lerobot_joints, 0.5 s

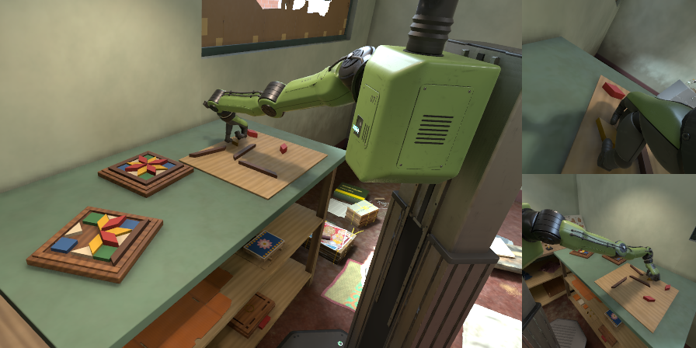R joints 40 51 23 -85 100, 333 -723 15, 0 0 -100, -78 -62 0, 17, tips 17 25 106, 17 69 107, 6 44 74, -10 40 66. Torso joints 705. Base. Camera 412 600 572, -13 -87 -47, -99 11 9
{"j1.pos": 40.4, "j2.pos": 51.2, "j3.pos": 23.3, "j4.pos": -84.5, "j5.pos": 100.0, "grip.pos": 17, "thumb_x.pos": 16.8, "thumb_y.pos": 24.6, "thumb_z.pos": 106.2, "index_x.pos": 17.0, "index_y.pos": 68.9, "index_z.pos": 107.3, "middle_x.pos": 6.2, "middle_y.pos": 43.8, "middle_z.pos": 74.3, "ring_x.pos": -9.7, "ring_y.pos": 40.2, "ring_z.pos": 65.7, "t1.pos": 705.0, "forward.pos": 0.0, "left.pos": 0.0, "turn_left.pos": 0.0}

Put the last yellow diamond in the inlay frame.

{"j1.pos": 40.5, "j2.pos": 51.2, "j3.pos": 23.2, "j4.pos": -84.5, "j5.pos": 100.0, "grip.pos": 13, "thumb_x.pos": 16.9, "thumb_y.pos": 27.3, "thumb_z.pos": 105.4, "index_x.pos": 17.0, "index_y.pos": 63.9, "index_z.pos": 107.3, "middle_x.pos": 6.2, "middle_y.pos": 44.1, "middle_z.pos": 73.8, "ring_x.pos": -9.7, "ring_y.pos": 40.2, "ring_z.pos": 64.7, "t1.pos": 705.0, "forward.pos": 0.0, "left.pos": 0.0, "turn_left.pos": 0.0}
